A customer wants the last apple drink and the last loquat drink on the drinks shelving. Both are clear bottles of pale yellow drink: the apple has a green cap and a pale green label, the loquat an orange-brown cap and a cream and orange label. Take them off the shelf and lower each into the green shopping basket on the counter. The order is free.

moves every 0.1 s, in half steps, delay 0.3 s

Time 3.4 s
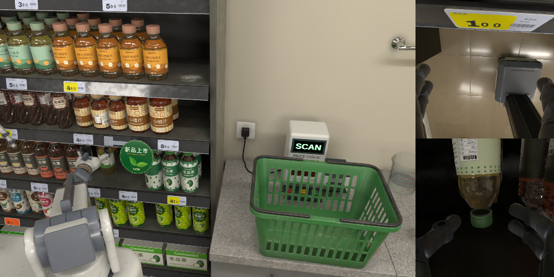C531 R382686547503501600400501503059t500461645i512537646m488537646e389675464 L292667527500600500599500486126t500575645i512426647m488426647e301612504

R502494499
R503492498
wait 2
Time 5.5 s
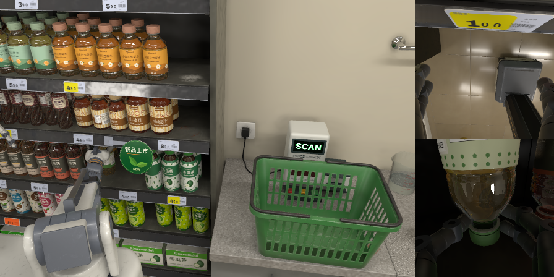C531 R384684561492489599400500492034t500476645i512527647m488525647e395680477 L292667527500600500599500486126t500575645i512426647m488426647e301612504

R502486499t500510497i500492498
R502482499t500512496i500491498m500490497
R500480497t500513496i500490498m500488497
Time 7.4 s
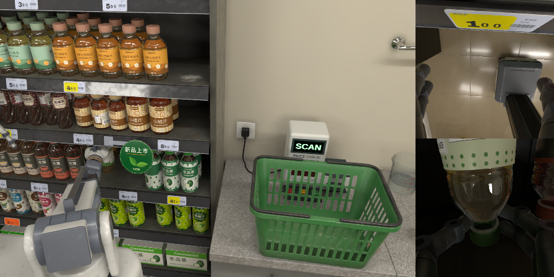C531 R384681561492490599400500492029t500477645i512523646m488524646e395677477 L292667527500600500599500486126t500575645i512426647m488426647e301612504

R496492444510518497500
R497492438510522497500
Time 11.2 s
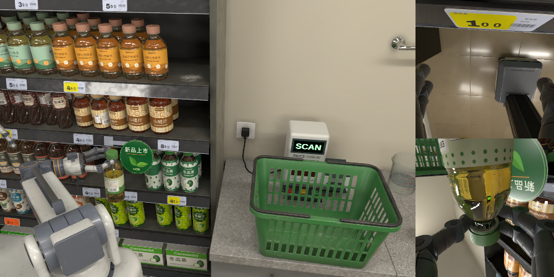C531 R416659491595502532468501595029t500477645i512523647m488524646e373654451 L292667527500600500599500486126t500575645i512426647m488426647e301612504

R619448487502530503500
R621450486502526503500
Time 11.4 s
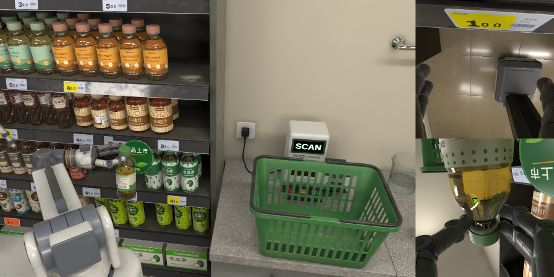C531 R429654488599504515485501599029t500477645i512523647m488524646e381649457 L292667527500600500599500486126t500575645i512426647m488426647e301612504

R622450488502522503500
R623450485502518503500
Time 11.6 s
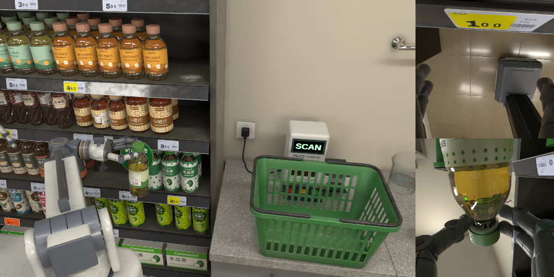C531 R441649487600506502498501600029t500477645i512523647m488524646e389644461 L292667527500600500599500486126t500575645i512426647m488426647e301612504

R623450482502514503500
R622452478502512503500
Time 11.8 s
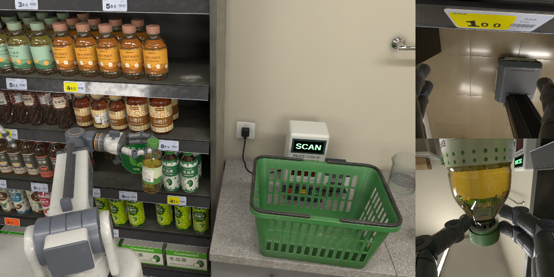C531 R454644485599508492508500600029t500477645i512523647m488524646e399639465 L292667527500600500599500486126t500575645i512426647m488426647e301612504

R622452478501510502500
R621454476501508502500
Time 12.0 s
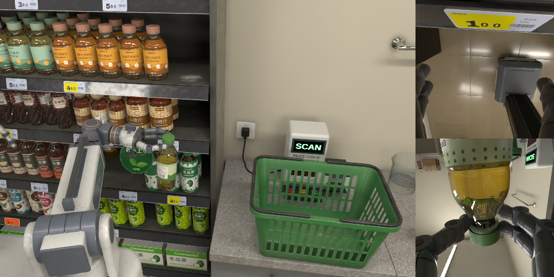C531 R467639483598510485515500599029t500477645i512523647m488524646e410635467 L292667527500600500599500486126t500575645i512426647m488426647e301612504

R623454475502508503500
R624454474502506503500
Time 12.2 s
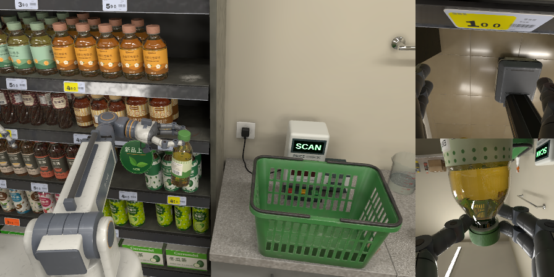C531 R480635481597512480520500598029t500477645i512523647m488524646e420630468 L292667527500600500599500486126t500575645i512426647m488426647e301612504

R624456474501506504500
R622460473501506504500
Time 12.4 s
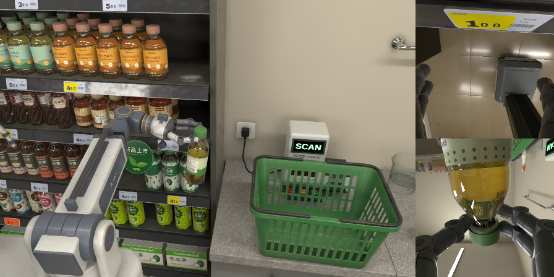C531 R489631479597512477523500597029t500477645i512523647m488524646e430626468 L292667527500600500599500486126t500575645i512426647m488426647e301612504

R622464473502506503500
R617470474501506502500
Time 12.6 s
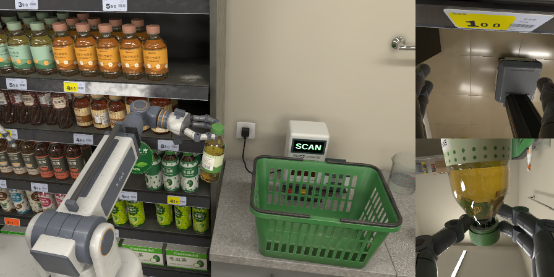C531 R506626476595515474527499596029t500477645i512523647m488524646e441622468 L292667527500600500599500486126t500575645i512426647m488426647e301612504

R613476475501504502500
R616484475502504503500
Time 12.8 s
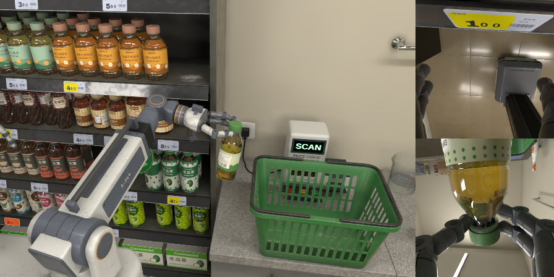C531 R519622473594517471529500596029t500477645i512523647m488524646e452618468 L292667527500600500599500486126t500575645i512426647m488426647e301612504

R622488473504506505500
R626496472502506506500
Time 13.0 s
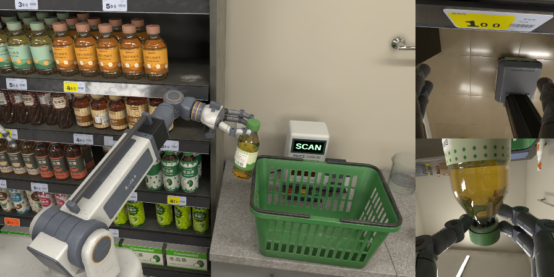C531 R531620470593518469532500595029t500477645i512523647m488524646e462615468 L292667527500600500599500486126t500575645i512426647m488426647e301612504

R627502474503506508500
R624510474503506508500t500513496i500491496m500487496
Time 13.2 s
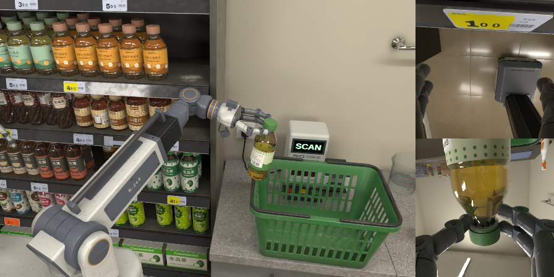C531 R543618467592520467534499594029t500477645i512523647m488524646e473613467 L292667527500600500599500486126t500575645i512426647m488426647e301612504

R617514474505506506500
R599518477505504506500
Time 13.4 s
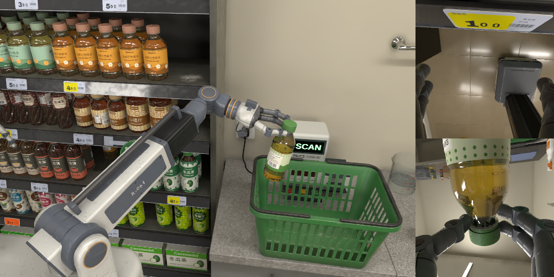C531 R553618465591522465536499593029t500477645i512523647m488524646e485611467 L292667527500600500599500486126t500575645i512426647m488426647e301612504

R577518483504502505500
R543510488
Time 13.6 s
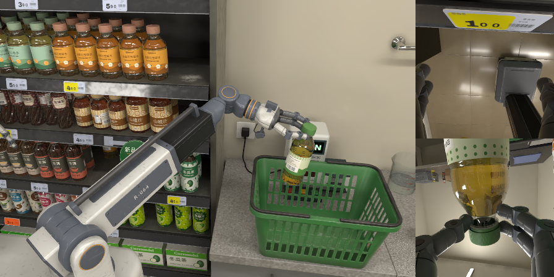C531 R570620462589526462539500592029t500477645i512523647m488524646e498610467 L292667527500600500599500486126t500575645i512426647m488426647e301612504

R514500495
R499494498500500500500
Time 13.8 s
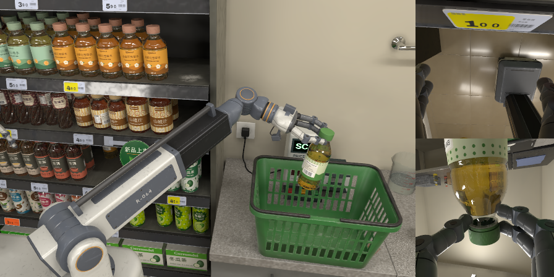C531 R581623459587529461541499591029t500477645i512522646m488523646e508611467 L293667527500600500599500486126t500575645i512426647m488426647e301612504

R497494500
hold
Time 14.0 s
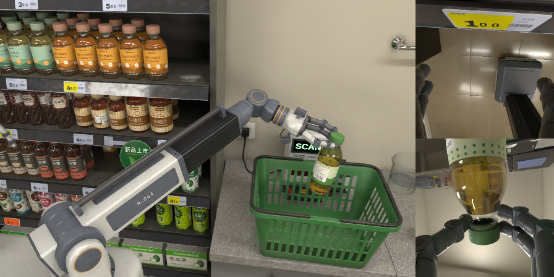C531 R586625458587530461542499591029t500477645i512522646m488523646e514612467 L293667527500600500599500486126t500575645i512426647m488426647e301612504

Ri500493499m500488497
hold
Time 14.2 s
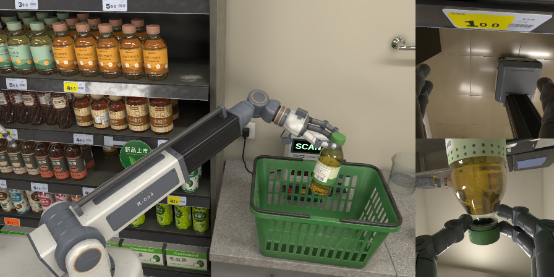C531 R586625458587530461542499591029t500477645i512522646m488523646e514612467 L292667527500600500599500486126t500575645i512426647m488426647e301612504

hold
hold
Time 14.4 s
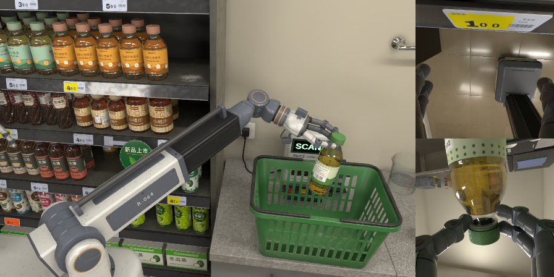C531 R586625458587530461542499591029t500477645i512522646m488523646e514612467 L293667527500600500599500486126t500575645i512426647m488426647e301612504

hold
hold
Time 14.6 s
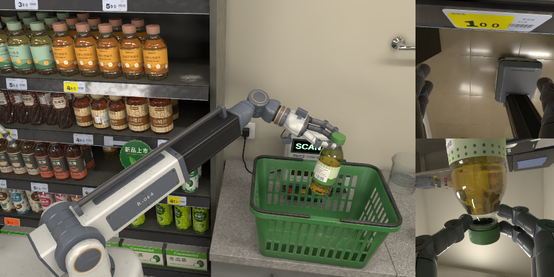C531 R586625458587530461542499591029t500477645i512522646m488524646e514612467 L293667527500600500599500486126t500575645i512426647m488426647e301612504

hold
hold
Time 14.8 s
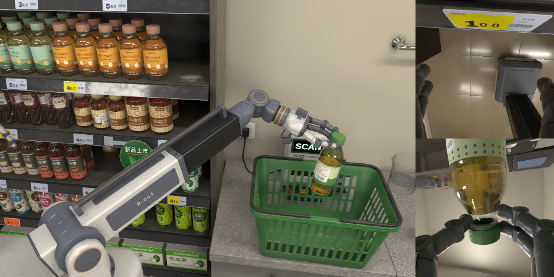C531 R586625458587530461542499591029t500477645i512522647m488524646e514612467 L293667527500600500599500486126t500575645i512426647m488426647e301612504

R521510492501502504500
R547528486503504508500
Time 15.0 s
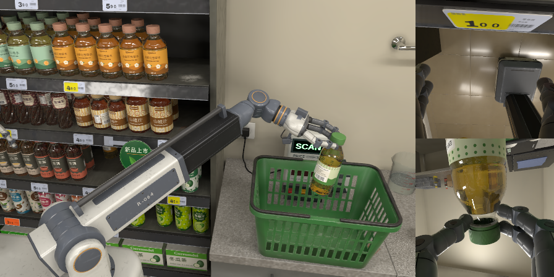C531 R586625458587530461542499591029t500477645i512522647m488524646e514612467 L293667527500600500599500486126t500575645i512426647m488426647e301612504

R558554485504506509500
R558574485507506510500
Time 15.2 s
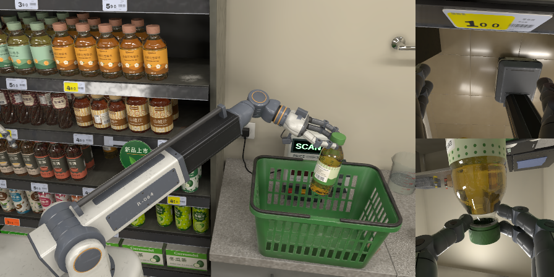C531 R586625458587530461542499591029t500477645i512522647m488524646e514612467 L292667527500600500599500486126t500575645i512426647m488426647e301612504

R551590488509506513500i500491497
R542600489509506513500
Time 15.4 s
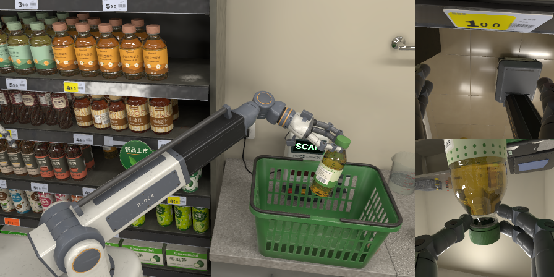C531 R591628457585533460543499590029t500477645i512522647m488524646e519613467 L292667527500600500599500486126t500575645i512426647m488426647e301612504

R533606491511506512500
R527608493511504509500
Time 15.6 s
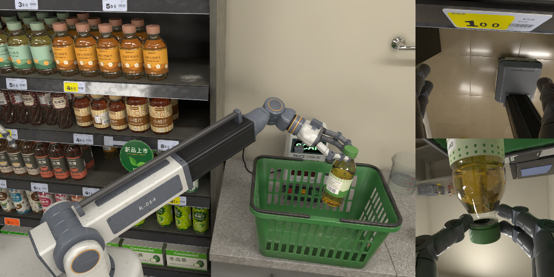C531 R596634456584536458545499589029t500477645i512522647m488524646e526618466 L293667527500600500599500486126t500575645i512426647m488426647e301612504

R521604495510504507500
R514598495510504507500
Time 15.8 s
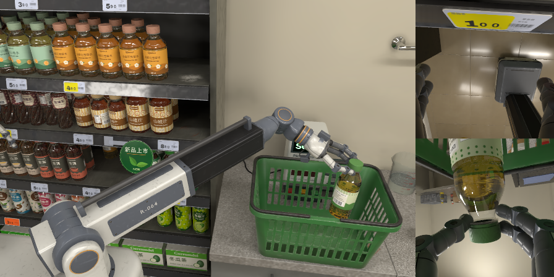C531 R603648455580542458547498588028t500477645i512521646m488524646e532625466 L293667527500600500599500486126t500575645i512426647m488426647e301612504

R508584497
R503566498504500502500
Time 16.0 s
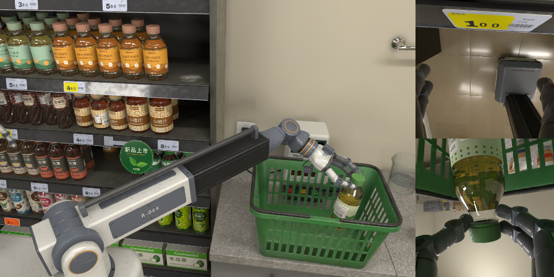C531 R605657454578546458549497587028t500477645i512521646m488524646e537633466 L293667527500600500599500486126t500575645i512426647m488426647e301612504

R499544498i500494498m500486496
R496530498t500511497i500496499m500490497
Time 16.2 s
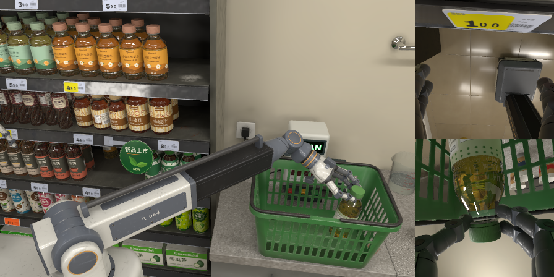C531 R608672454576550458551494586028t500477645i512521646m488524646e540641466 L293667527500600500599500486126t500575645i512426647m488426647e301612504

R494514499t500504499i500499499m500496499
R493502500t500499500i500501500m500501500
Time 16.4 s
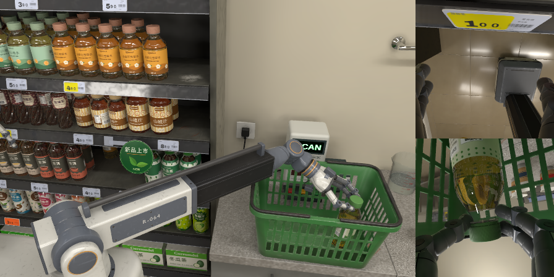C531 R609680454575551459551494586028t500477645i512520646m488524646e541647465 L293667527500600500599500486126t500575645i512426647m488426647e301612504

R490502500t500498500i500502500m500502500
R490502500t500497500i500503500m500503500
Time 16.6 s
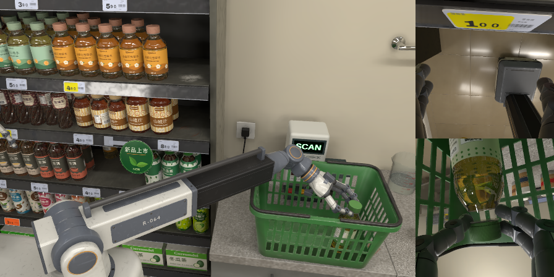C531 R609683453575551459551493586028t500477645i512520646m488524647e541650465 L293667527500600500599500486126t500575645i512426647m488426647e301612504

R487500499t500496500i500504500m500504500
R487498499t500487500i500514500m500511500
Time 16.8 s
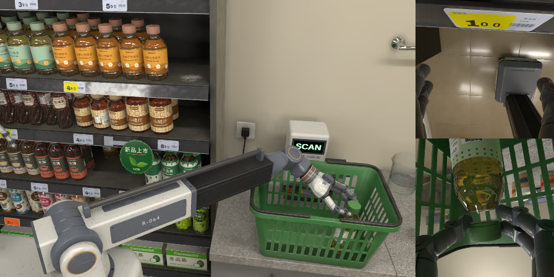C531 R608684454576551459551493586030t500476645i512522646m488525647e540651465 L292667527500600500599500486126t500575645i512426647m488426647e301612504

Rt500487500i500517500
Rt500491500i500512500
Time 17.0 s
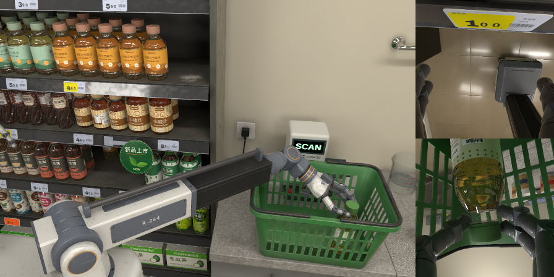C531 R607684454576551459551493586032t500475645i512523646m488526647e539651465 L292667527500600500599500486126t500575645i512426647m488426647e301612504

Rt500496500i500505500
hold
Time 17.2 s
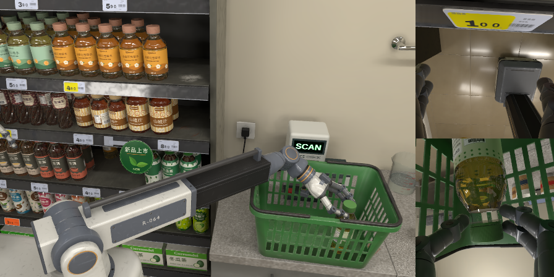C531 R606684454575551459551493586038t500472645i512526646m488529647e538651465 L292667527500600500599500486126t500575645i512426647m488426647e301612504

Ri500499500m500501500
hold
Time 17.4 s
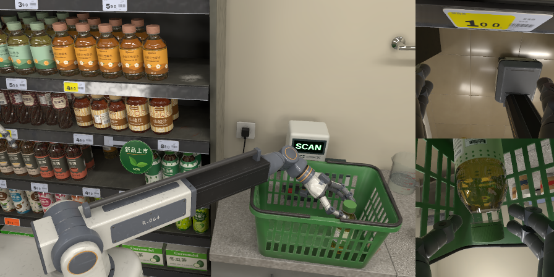C531 R605684454575551459551493586058t500462645i512538646m488536647e538651465 L292667527500600500599500486126t500575645i512426647m488426647e301612504

R497496500
hold
R497498500
hold
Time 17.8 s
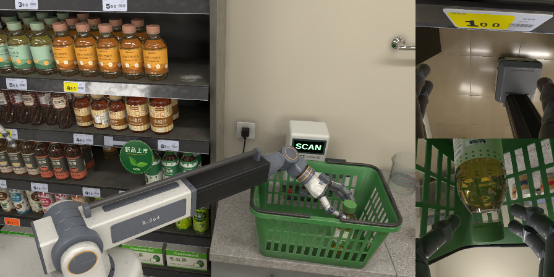C531 R605684454575552459551493586060t500461645i512538646m488538647e538651465 L292667527500600500599500486126t500575645i512426647m488426647e301612504

hold
hold
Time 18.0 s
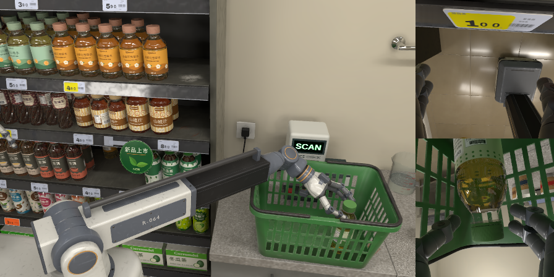C531 R605684454575552459551493586060t500461645i512538646m488538647e538651465 L292667527500600500599500486126t500575645i512426647m488426647e301612504

R491478501502500499500
R483458507502498496500
R474448512501498494500
R468444511501498494500
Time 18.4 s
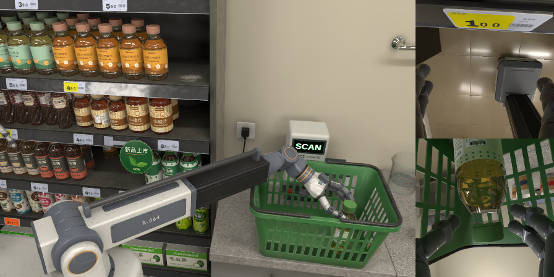C531 R605685454575552459551493586060t500461645i512538646m488538647e537651465 L292667527500600500599500486126t500575645i512426647m488426647e301612504

R458434513501498494500
R448426513501496494500
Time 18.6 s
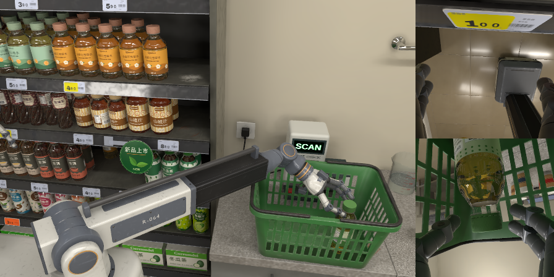C531 R604681455576551460550492586060t500461645i512538646m488538647e535648466 L292667527500600500599500486126t500575645i512426647m488426647e301612504

R443432514
R448448511500498497500
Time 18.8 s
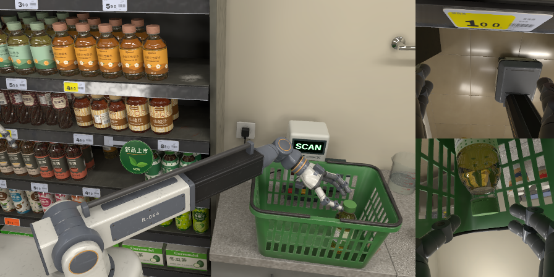C531 R600675457578549461549491586060t500461645i512538646m488538647e532644466 L292667527500600500599500486126t500575645i512426647m488426647e301612504

R468472506
hold
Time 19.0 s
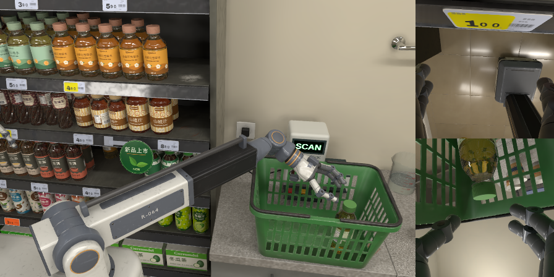C531 R597669458579548462548490587060t500461645i512538646m488538647e526638467 L292667527500600500599500486126t500575645i512426647m488426647e301612504

hold
hold
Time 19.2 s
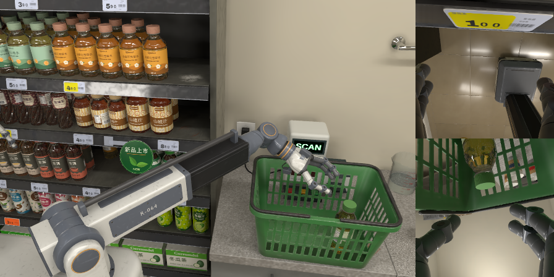C531 R589661460580547463547489588060t500461645i512538646m488538647e520634467 L292667527500600500599500486126t500575645i512426647m488426647e301612504

hold
hold
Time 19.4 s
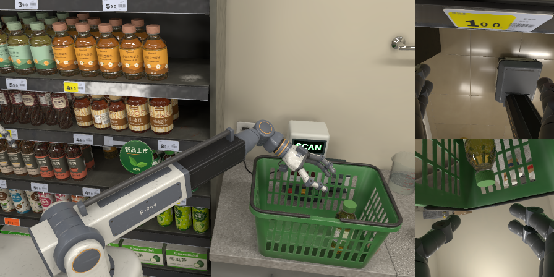C531 R588660460580547463547489588060t500461645i512538646m488538647e519633467 L292667527500600500599500486126t500575645i512426647m488426647e301612504

R470484502500498497500
R437470509501496494500
R406466514501496494500
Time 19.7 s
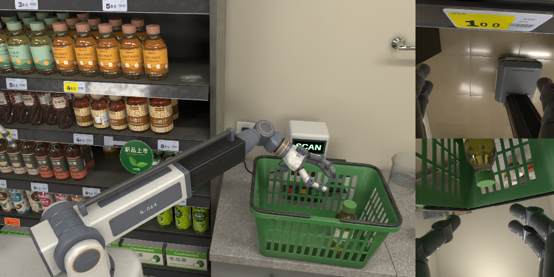C531 R588661460580547463547489588060t500461645i512538646m488538647e519633467 L292667527500600500599500486126t500575645i512426647m488426647e301612504

R393472516499496496500
R385482519498496494500
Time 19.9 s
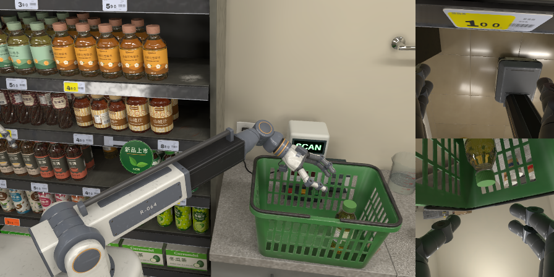C531 R586660461581547463546489588060t500461645i512538646m488538647e516632467 L293667527500600500599500486126t500575645i512426647m488426647e301612504

R381492517500496493500
R377502518499496491500
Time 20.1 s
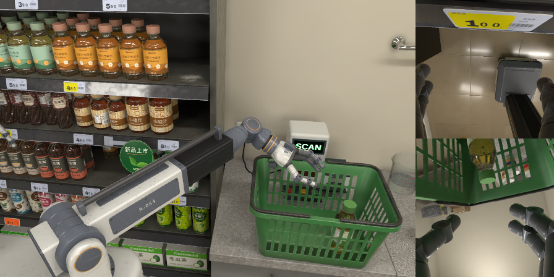C531 R579657462582545465545488588060t500461645i512538646m488538647e507631467 L292667527500600500599500486126t500575645i512426647m488426647e301612504

R373508519497496490500
R368512520496496488500
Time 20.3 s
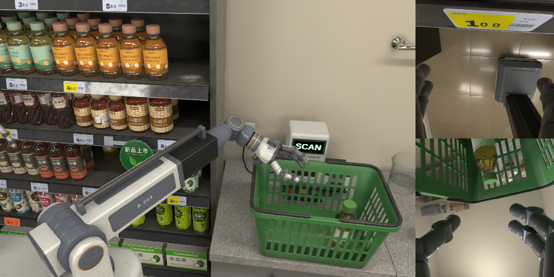C531 R564654465584543466543487589060t500461645i512538646m488538647e495630467 L292667527500600500599500486126t500575645i512426647m488426647e301612504

R368514520496496488500
R368518520496496488500
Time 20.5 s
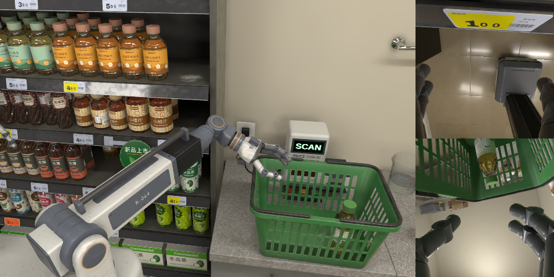C531 R551654467586540468541486590060t500461645i512538646m488538647e482632467 L292667527500600500599500486126t500575645i512426647m488426647e301612504

R370520518496494488500
R370522518495494489500
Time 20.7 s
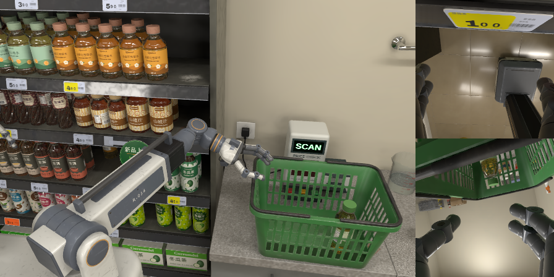C531 R537655469588536469538485591060t500461645i512538646m488538647e469635467 L292667527500600500599500486126t500575645i512426647m488426647e301612504

R371522520496496488500
R369522521496496488500
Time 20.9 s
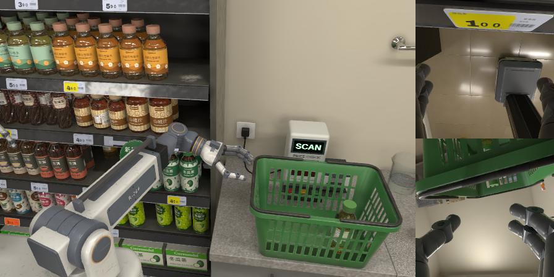C531 R523657471590531470536485592060t500461645i512538646m488538647e457639467 L292667527500600500599500486126t500575645i512426647m488426647e301612504

R368522520496494488500
R369522517496492488500
